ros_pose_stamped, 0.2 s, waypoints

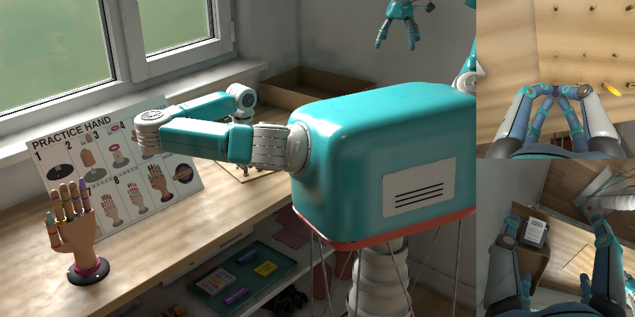R 438 -324 328, 0 0 -100, 0 100 0, 126, tips 0 -73 123, 72 0 123, 0 72 123, -72 0 123. L 395 221 50, 0 0 -100, 81 -59 0, 15, tips 0 14 123, 14 0 123, 0 -14 123, -14 0 123. Base. Camera -936 692 797, 84 -28 -46, -35 -93 -7
right_pose: {position: {x: 0.4377, y: -0.3238, z: 0.3280}, orientation: {x: 0.000, y: -1.000, z: 0.000, w: 0.001}}
right_gripper: {position: 0.1261}
right_thumb: {thumb_x: 0.0000, thumb_y: -0.0726, thumb_z: 0.1232}
right_index: {index_x: 0.0724, index_y: 0.0000, index_z: 0.1233}
right_middle: {middle_x: 0.0000, middle_y: 0.0724, middle_z: 0.1233}
right_ring: {ring_x: -0.0724, ring_y: 0.0000, ring_z: 0.1233}
left_pose: {position: {x: 0.3950, y: 0.2210, z: 0.0498}, orientation: {x: 0.892, y: 0.453, z: 0.002, w: 0.000}}
left_gripper: {position: 0.0149}
left_thumb: {thumb_x: 0.0000, thumb_y: 0.0144, thumb_z: 0.1227}
left_index: {index_x: 0.0142, index_y: 0.0000, index_z: 0.1230}
left_middle: {middle_x: 0.0000, middle_y: -0.0139, middle_z: 0.1226}
left_ring: {ring_x: -0.0142, ring_y: 0.0000, ring_z: 0.1232}
base: {forward: 0.0000, left: 0.0000, turn_left: 0.000}

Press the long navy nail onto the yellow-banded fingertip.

right_pose: {position: {x: 0.4378, y: -0.3239, z: 0.3280}, orientation: {x: 0.000, y: -1.000, z: 0.000, w: 0.000}}
left_pose: {position: {x: 0.3952, y: 0.2201, z: 0.0471}, orientation: {x: 0.892, y: 0.453, z: 0.002, w: 0.001}}
left_gripper: {position: 0.0153}
left_thumb: {thumb_x: 0.0000, thumb_y: 0.0142, thumb_z: 0.1230}
left_index: {index_x: 0.0137, index_y: 0.0000, index_z: 0.1226}
left_middle: {middle_x: 0.0000, middle_y: -0.0142, middle_z: 0.1227}
left_ring: {ring_x: -0.0145, ring_y: 0.0000, ring_z: 0.1233}
base: {forward: 0.0000, left: 0.0001, turn_left: 0.000}
